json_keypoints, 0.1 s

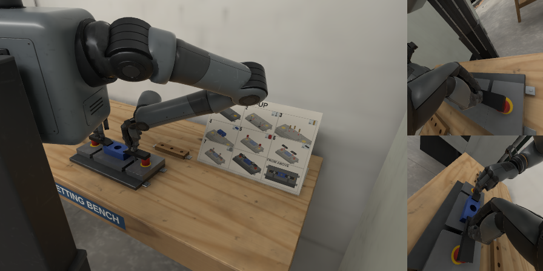R 377 -70 108, -1 -1 -100, 58 82 -1, 9, tips 17 34 123, 24 56 124, 6 62 125, -14 43 57. L 448 93 109, 1 -1 -100, 93 37 0, 9, tips 18 -32 123, 24 -56 124, 6 -59 124, -14 -43 56. Base. Camera -447 -420 637, 87 9 -49, 11 -99 2
{"right": {"points": [378.5, -68.8, 228.1, 369.1, -81.8, 108.3, 385.8, -58.0, 107.9], "thumb": [17.3, 33.5, 123.3], "index": [24.3, 56.3, 124.3], "middle": [5.6, 62.0, 125.2], "ring": [-13.5, 42.5, 56.6]}, "left": {"points": [447.1, 94.7, 228.7, 461.2, 98.2, 108.7, 434.3, 87.7, 108.7], "thumb": [18.3, -32.0, 123.2], "index": [24.3, -55.6, 124.1], "middle": [5.6, -59.0, 124.2], "ring": [-13.5, -42.6, 56.4]}, "base": [0.0, 0.0, 0.000]}

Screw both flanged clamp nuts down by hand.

{"right": {"points": [380.4, -72.1, 226.9, 372.0, -77.7, 107.0, 388.7, -66.7, 106.9], "thumb": [18.3, 56.5, 114.3], "index": [23.3, 46.3, 120.3], "middle": [5.6, 47.0, 118.2], "ring": [-13.5, 43.3, 56.6]}, "left": {"points": [447.9, 89.9, 228.6, 458.2, 89.0, 108.6, 438.2, 89.0, 108.6], "thumb": [17.7, -56.0, 114.2], "index": [23.4, -44.6, 119.6], "middle": [5.6, -46.9, 118.4], "ring": [-13.5, -42.8, 56.1]}, "base": [-0.1, 0.0, 0.000]}
